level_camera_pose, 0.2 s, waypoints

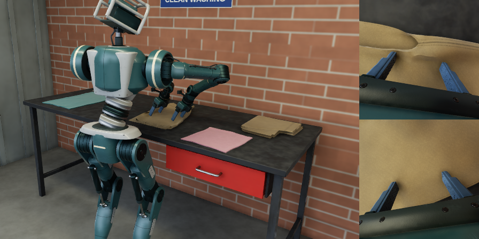R 3 558 1906, -42 86 28, 55 0 83, 90. L -143 558 2002, -42 87 28, 55 0 83, 90. Base. Camera 1377, 1 29 96, 100 -3 0
R501639726458586528555500583090 L464639750458587528555500583090 B500500500

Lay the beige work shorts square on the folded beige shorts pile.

R501640726458586527555500583090 L464640750459587528556500583090
